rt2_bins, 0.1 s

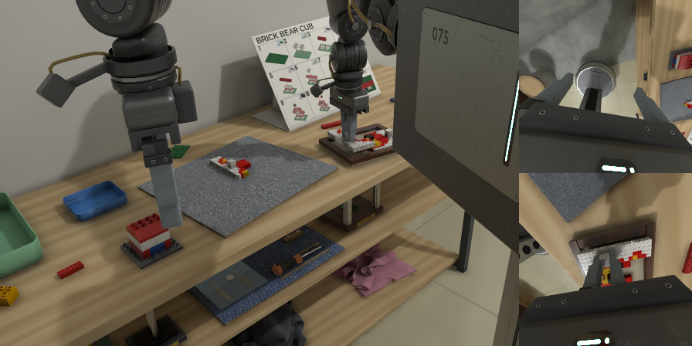R 13 -632 60, 0 0 -100, 18 -98 0, 15. L 484 -23 331, 0 0 -100, 0 -100 0, 110. Base. Camera 474 467 594, -17 -87 -47, -97 24 -8

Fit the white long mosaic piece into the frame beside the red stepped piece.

0 128 128 126 128 128 128 255 128 128 128 128 128 128 0 128 128 128
